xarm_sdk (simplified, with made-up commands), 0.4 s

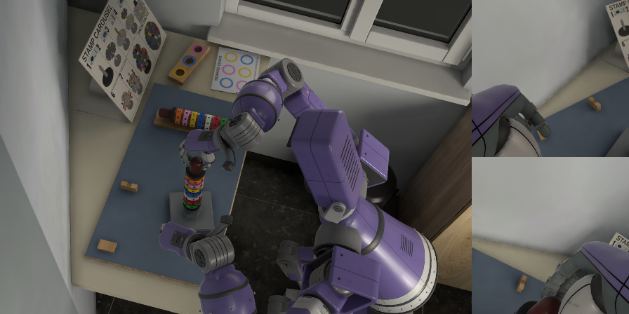R 510 0 303, 0 0 -100, 98 -18 0, 26, tips 15 27 124, 23 68 125, 6 68 125, -10 41 58. L 499 186 247, -5 -34 -94, -99 14 0, 38, tips 15 -11 124, 15 -83 125, 6 -44 74, -10 -40 66. Base. Camera 390 740 1539, 2 -54 -84, -97 -21 12
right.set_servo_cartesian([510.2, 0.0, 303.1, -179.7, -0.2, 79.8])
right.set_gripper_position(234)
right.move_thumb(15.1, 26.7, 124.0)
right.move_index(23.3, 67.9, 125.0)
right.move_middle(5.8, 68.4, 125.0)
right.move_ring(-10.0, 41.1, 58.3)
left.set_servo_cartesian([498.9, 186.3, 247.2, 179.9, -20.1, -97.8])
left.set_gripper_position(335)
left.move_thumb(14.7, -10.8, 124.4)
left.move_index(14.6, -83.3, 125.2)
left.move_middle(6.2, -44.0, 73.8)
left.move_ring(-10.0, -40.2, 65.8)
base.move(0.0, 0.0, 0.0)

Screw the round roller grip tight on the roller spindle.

right.set_servo_cartesian([510.2, -0.1, 303.0, -179.8, -0.2, 66.2])
right.set_gripper_position(264)
right.move_thumb(15.0, 25.3, 124.1)
right.move_index(23.6, 69.3, 125.0)
right.move_middle(5.9, 70.4, 125.1)
right.move_ring(-10.0, 40.7, 59.8)
left.set_servo_cartesian([499.0, 186.3, 247.0, 180.0, -20.1, -97.9])
left.set_gripper_position(332)
left.move_thumb(15.2, -11.4, 124.4)
left.move_index(14.6, -83.2, 125.2)
left.move_middle(6.2, -43.7, 73.4)
left.move_ring(-10.0, -40.2, 65.9)
base.move(-0.2, 0.2, 0.0)
